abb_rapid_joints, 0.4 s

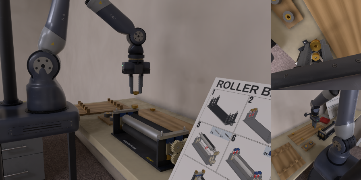R joints 15 23 106 0 51 -90, 404 -94 158, 0 0 -100, 97 -26 0, 26. Torso joints 496. Base. Camera -94 -979 337, 48 86 -17, 87 -49 0
MoveAbsJ [15.3,23.2,106.2,0.0,50.7,-90.1], vmax, fine, tool0;
g_MoveTo 25.7;
Set_torso [496.5];
Set_base [0.0,0.0,0.0];

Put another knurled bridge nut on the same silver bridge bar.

MoveAbsJ [21.9,18.0,112.5,0.0,49.8,-126.5], vmax, fine, tool0;
g_MoveTo 15.5;
Set_base [0.0,0.1,0.0];
